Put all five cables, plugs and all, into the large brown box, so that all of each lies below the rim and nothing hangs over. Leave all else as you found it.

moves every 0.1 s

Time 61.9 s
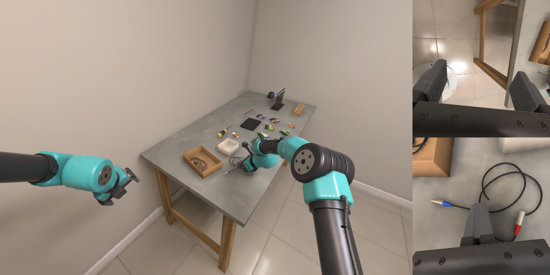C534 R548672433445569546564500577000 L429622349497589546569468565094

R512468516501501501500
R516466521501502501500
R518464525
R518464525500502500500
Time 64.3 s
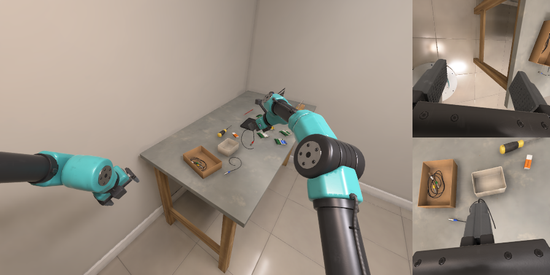C534 R560619449447568551569500572000 L429622349497589546569468565094

hold
hold
hold
hold
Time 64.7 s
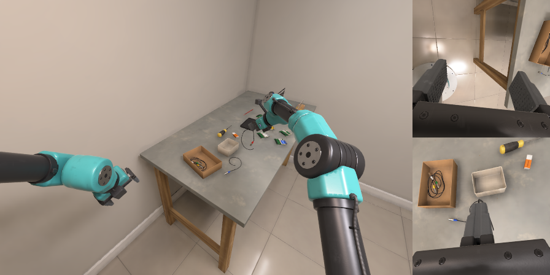C534 R560619449447568551569500572000 L429622349497589546569468565094

hold
hold
hold
hold
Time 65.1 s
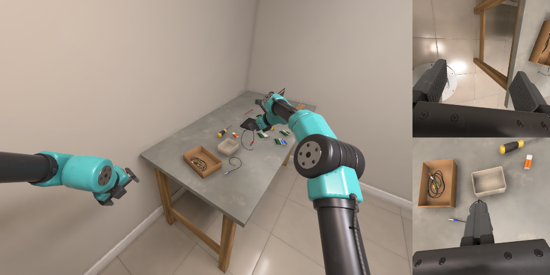C534 R560619449447568551569500572000 L429622349497589546569468565094

hold
hold
hold
hold
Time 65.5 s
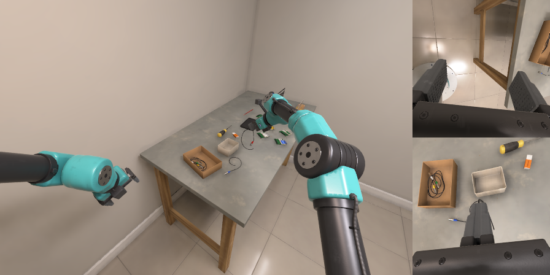C534 R560619449447568551569500572000 L429622349497589546569468565094

hold
hold
R494500499
R486500499
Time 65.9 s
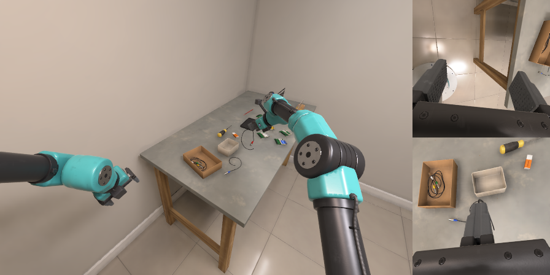C534 R559619449447568551569500572000 L429622349497589546569468565094

R477500498500501500500
R471500496
R461499495
R455500495
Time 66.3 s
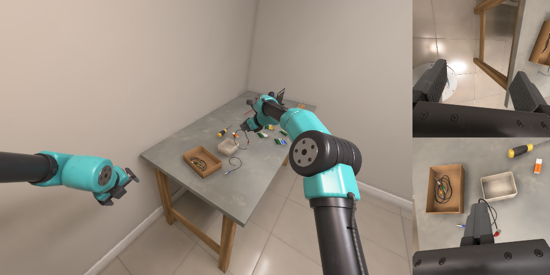C534 R546619447447568551570500571000 L429622349497589546569468565094

R449500494
R448500493
R447499493
R447500494
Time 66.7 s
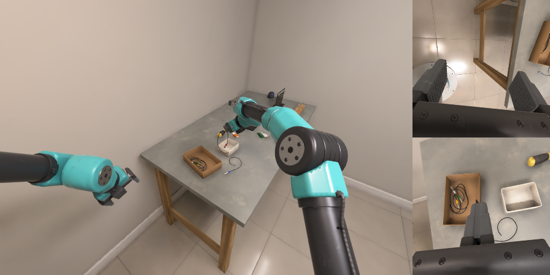C534 R524619444447568551570500571000 L429622349497589546569468565094

R451503495
R455506495
R463511495
R470517496
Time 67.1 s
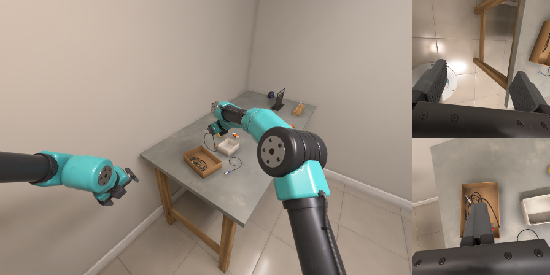C534 R504622442448568551570500571000 L429622349497589546569468565094

R480524498499501499500
R487528499
R494533500499500499500
R497536501498500498500
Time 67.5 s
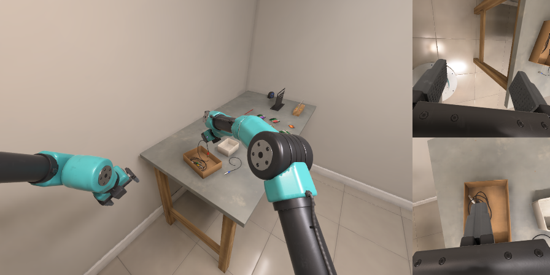C534 R498633442449569551571500571000 L429622349497589546569468565094

R497539502498500498500
R496539504498500498500
R495540504498500497500
R493540504497500497500
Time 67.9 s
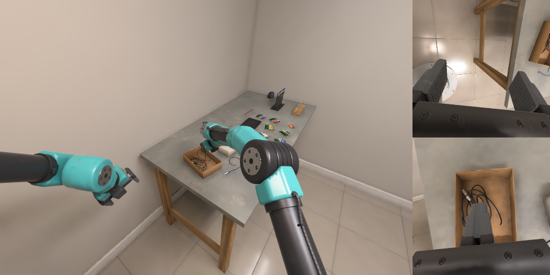C534 R496651443451573548571500571000 L429622349497589546569468565094

R493538502497500497500
R494536499497500497500
R495530497498500497500
R497525496498501498524
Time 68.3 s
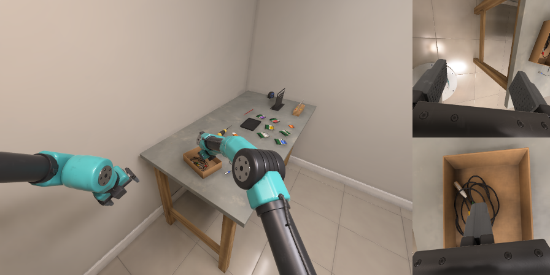C534 R494666443455577545570500571000 L429622349497589546569468565094

R498518494498500498500
R500512494
R500505497
R500502499
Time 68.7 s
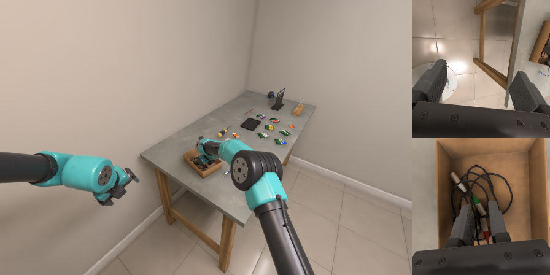C534 R493672441456579544570500571024 L429622349497589546569468565094

hold
hold
hold
hold
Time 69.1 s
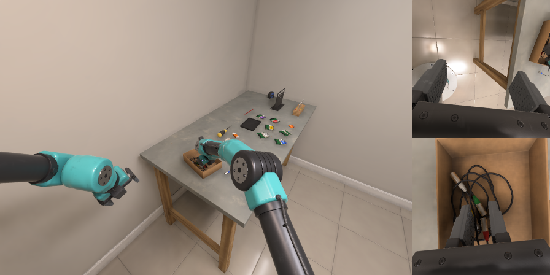C534 R493672441456579544570500571024 L429622349497589546569468565094

hold
R501493500501501501504
R501485500502501502500
R502476500503501503500
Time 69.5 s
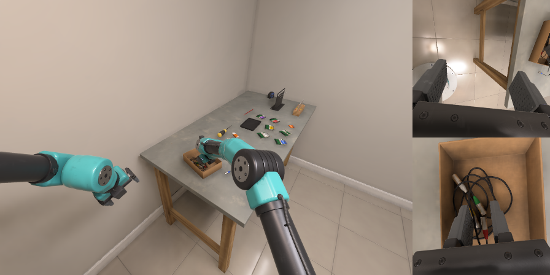C534 R494669441455577545571500570028 L429622349497589546569468565094

R504473499504501504500
R510473498505503506500
R516478498505505507500
R524487498505508508500
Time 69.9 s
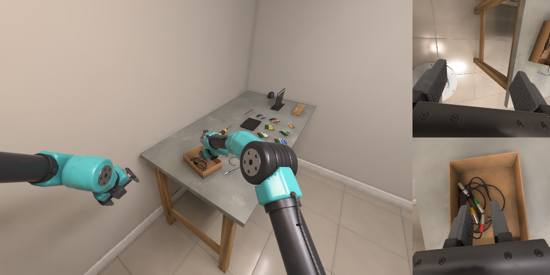C534 R497658440452570552574501567028 L429622349497589546569468565094

R530494498505511508500
R534500498505513507500
R535502497505514505500
R535504497503515503500
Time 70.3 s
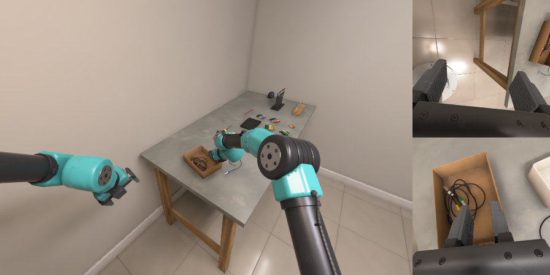C534 R511657439456560566585505552028 L429622349497589546569468565094

R535503496503516502500
R535503497502517501500
R535504497501518499500
R529504497499515498500
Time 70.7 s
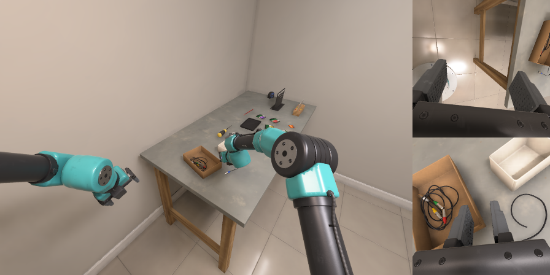C534 R526658438474557578596504529028 L429622349497589546569468565094

R525504497498513498500
R524503497497513499500
R526503497496514499500
R532504498495516498500
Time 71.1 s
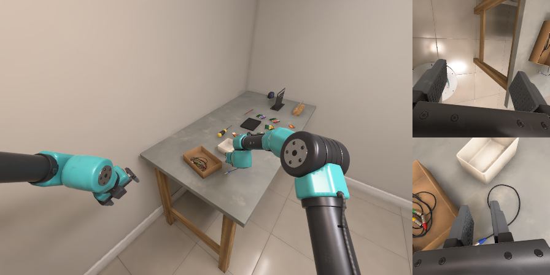C534 R538659437491561579600503509028 L429622349497589546569468565094

R531504498495516498500
R528504498494515499500
R522503498495512500500
R515502499496508500500
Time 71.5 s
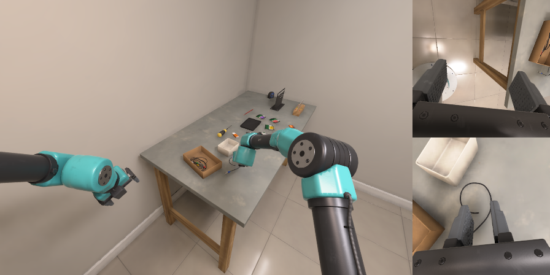C534 R550661436509567574599501487028 L429622349497589546569468565094

R508501499
R503501500499501500500
R500500500
hold
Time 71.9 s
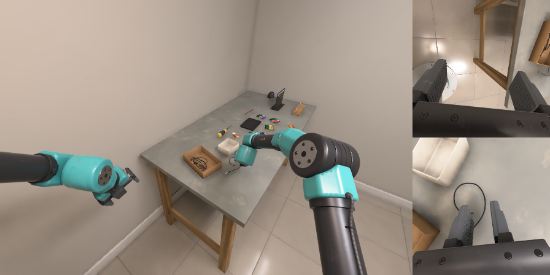C534 R552661436512568572599500483028 L429622349497589546569468565094

R500501501
R502507508500501500500
R504515515500502500500
R505522521501502500500
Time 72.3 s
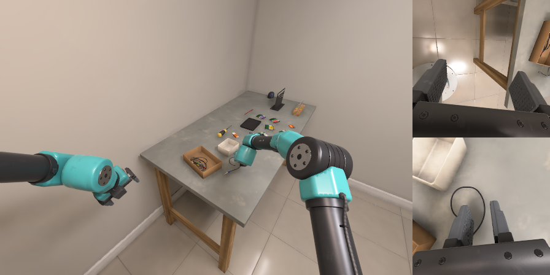C534 R553665440513568572598500482028 L429622349497589546569468565094

R505525523501502499500
R505523518500502499500
R503520510
R501515504
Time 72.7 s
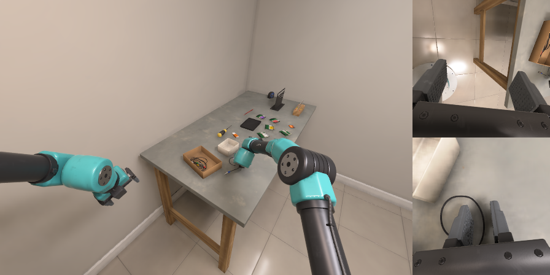C534 R555675447515568572598500479028 L429622349497589546569468565094

R500511501
R500506500
hold
hold
R500502500500500500472
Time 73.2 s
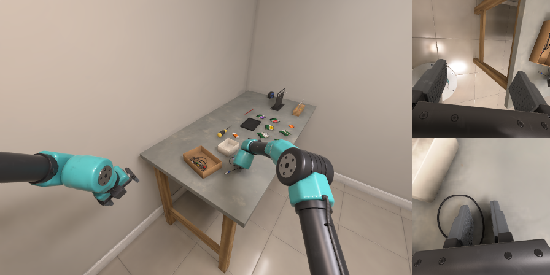C534 R555677447515568572598500480028 L429622349497589546569468565094

hold
hold
hold
R502502500
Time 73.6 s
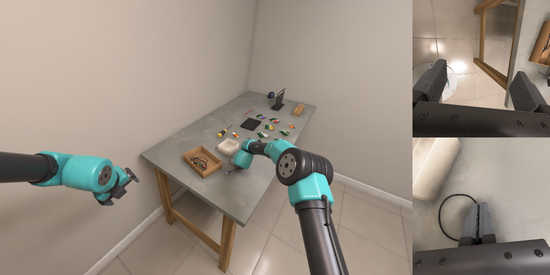C534 R554677447515568572598500480000 L429622349497589546569468565094

R502502500 L500500500
hold
L500500500
R501499500
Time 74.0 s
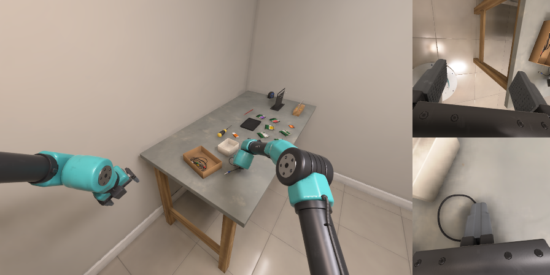C534 R554677447515568572598500480000 L429622349497589546569468565094

R501493499
R497483497
R490474493
R483471487499499500500
